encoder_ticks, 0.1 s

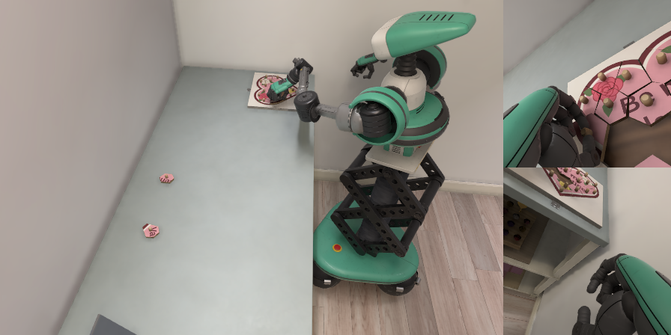R joints -14 26 46 134 59 -92 -21, 341 -403 884, 1 -1 -100, 97 25 0, 10, tips 18 29 107, 18 65 108, 6 43 74, -10 40 66, -21 39 59. L joints 79 -4 -81 59 29 -97 101, 602 -37 840, 4 4 -100, -75 -66 -6, 1, tips 18 -34 106, 18 -57 108, 6 -44 66, -10 -42 59, -21 -40 54. Torso joints 225. Base. Camera -228 1300 1942, 42 -57 -70, -81 -59 0
1893,2344,2568,3574,2717,998,1811,10,18,29,107,18,65,108,6,43,74,-10,40,66,-21,39,59,2946,2004,1123,2720,2374,941,3198,1,18,-34,106,18,-57,108,6,-44,66,-10,-42,59,-21,-40,54,225,0,0,2048

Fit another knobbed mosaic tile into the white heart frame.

1893,2344,2568,3574,2717,998,1812,10,18,29,106,18,65,108,6,44,74,-10,40,66,-21,39,59,2961,2004,1091,2714,2405,955,3214,0,18,-37,105,19,-53,106,6,-44,66,-10,-42,59,-21,-40,54,225,0,0,2048
